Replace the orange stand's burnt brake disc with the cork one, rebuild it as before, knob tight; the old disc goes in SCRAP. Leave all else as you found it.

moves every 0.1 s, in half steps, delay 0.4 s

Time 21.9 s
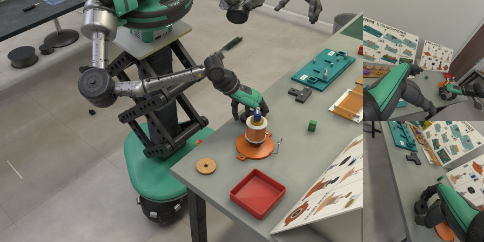C542 R541687462499600500600501497050t515514625i524579626m507579625r490541562l479539557e434647456 L584631522444549433425505566096t515512623i521394624m504394625r487393622l472396602e551669614

R471464485512530490500
R469472484512532490500r500499501
R467474486512532490500r500499501
R467476486513532488500
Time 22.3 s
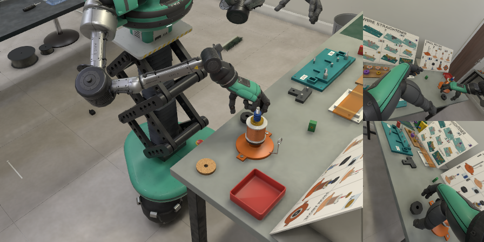C542 R540678461502600502600498491071t515504625i524590626m507590625r490541564l478539559e431645454 L585631522444549433425505566096t515512623i521394624m504394625r487393622l472396602e551669614

R469476486513532488500
R471476487512532490500
R471478485512532490500
R476480485512532490500
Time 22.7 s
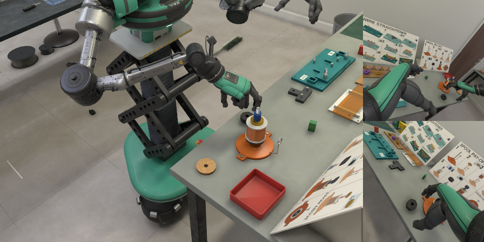C542 R533671458512599509594491468073t515502625i524591626m507590625r490540566l478539559e421643455 L584631522444549433425505566096t515512623i521394624m504394625r487393622l472396602e551669614

R478482483512532490500e469482503
R484484481510532489500
R486486480511532487500
R491488479513532488500
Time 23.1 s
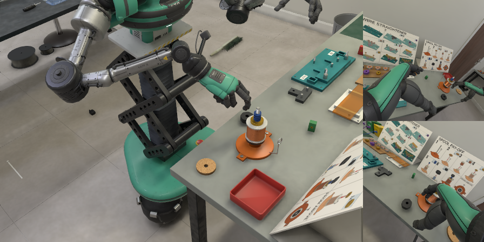C542 R527666455524596513583487446073t515502625i524591626m507590625r490540566l478539559e412640456 L584631522444549433425505566096t515512623i521394624m504394625r487393622l472396602e551669614

R496490477512532490500
R502494477512532490500
R506496477510532489500
R512502474510532489500
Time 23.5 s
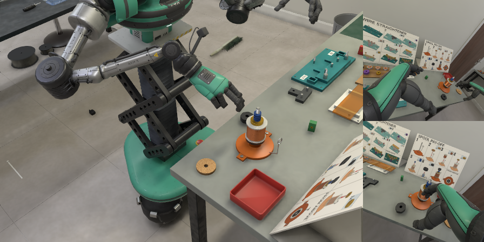C542 R524663452536592514566486426073t515502625i524591626m507590625r490540566l478539559e406637457 L584631522444549433425505566096t515512623i521394624m504394625r487393622l472396602e551669614

R517504472513532488500
R521506472513532488500
R523506472510532489500
R524506470510532489500
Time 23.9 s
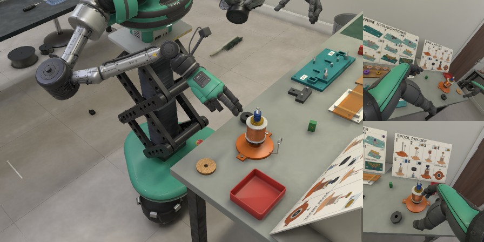C542 R524661447547587512546488412073t515502625i524591626m507590625r490540566l478539559e406640458 L584631522444549433425505566096t515512623i521394624m504394625r487393622l472396602e551669614

R523506472510532489500e538528506
R521506478510526491500
R517506483507520492500
R510502489504514495500
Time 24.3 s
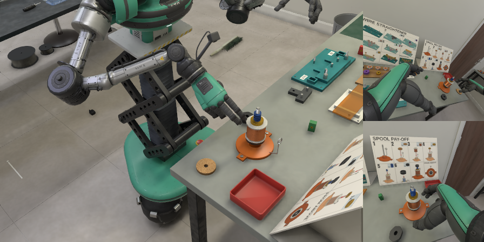C542 R529662440557582508522493403073t515502625i524591626m507590625r490540566l478539559e412647460 L584631522444549433425505566096t515512623i521394624m504394625r487393622l472396602e551669614

hold
hold
R498500499
hold
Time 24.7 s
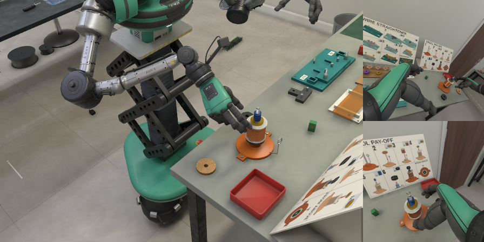C542 R533663435564577501503499400073t515503625i524591626m507590625r490540566l478539559e420652461 L584631522444549433425505566096t515512623i521394624m504394625r487393622l472396602e551669614

R506510500
R520526499t500507500i499497500m499496499r500500499l501500499
R526536499t500501500i500498500m500498500r500500501l501500500
R526534499t500505500i500497500m500497500r499500500
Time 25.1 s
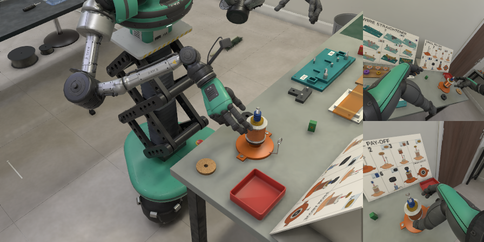C542 R534663434564577500500500400073t515503625i524591626m507590625r490540566l478539559e421653461 L584631522444549433425505566096t515512623i521394624m504394625r487393622l472396602e551669614

R523528500t501514500i500492500m500492500r500500498l500501498
R519524501t500504500i500496500m500495500r500501500l500500501
R515518501t500506500i500492500m500491500r500500501l500500501
Rt499497499i500490500m500489500
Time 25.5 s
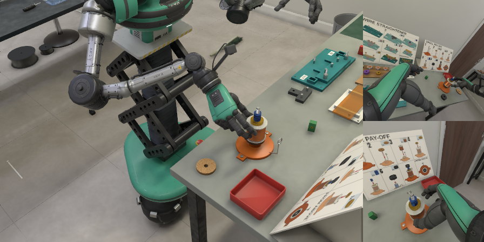C542 R538669434564577500500500400068t515506625i524589626m506588625r490540566l479539559e423655462 L584631522444549433425505566096t515512623i521394624m504394625r487393622l472396602e551669614

Ri500488500
Rt501512499i499496500m500497499r500500498l500500499
R499500502t502526496i499494498m500493497r500500497l501500497
Rt503535492i499489497m499488495
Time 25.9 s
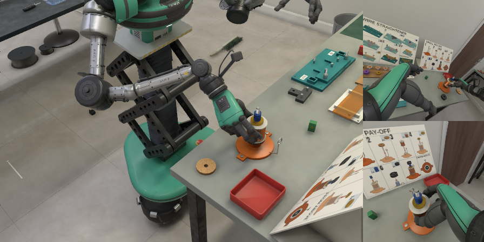C542 R541674434564577500500500400053t515513625i524581626m506580625r490540566l479539560e427658464 L584631522444549433425505566096t515512623i521394624m504394625r487393622l472396602e551669614

Rt502531492i499487497m499486495r500500497l501501497
Rt502534491i498481496m499481494r500500497l501500497
hold
Rr500500497l500500498
